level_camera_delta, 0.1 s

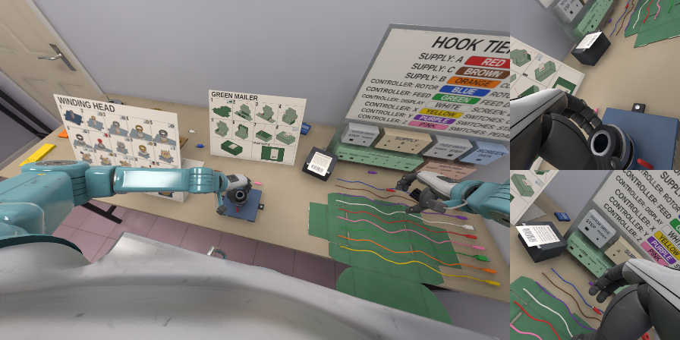R 435 446 216, 0 100 0, 24 0 97, 57, tips 15 11 124, 24 83 125, 6 83 125. L -60 590 302, -1 100 0, -74 0 -67, 47, tips 20 -17 125, 24 -79 125, 6 -79 125. Base. Head 14 55. Camera 668, 0 82 58, 100 0 0

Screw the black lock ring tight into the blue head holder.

R500500500500500500501t500500500i500501500m500501500 L501500501500444500495t495500500i500505500m500505500 B500500500
